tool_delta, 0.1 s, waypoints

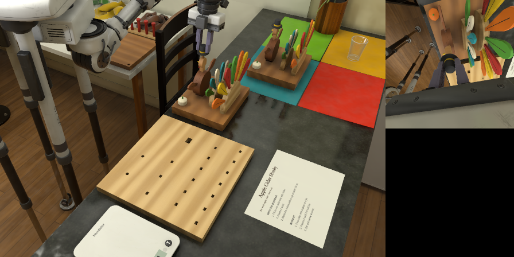R 46 620 1064, -7 99 -12, 88 0 -48, 23. Base. Camera 844, 1 68 73, 100 -2 0

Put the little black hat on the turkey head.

R500500501500500501477 B500500500
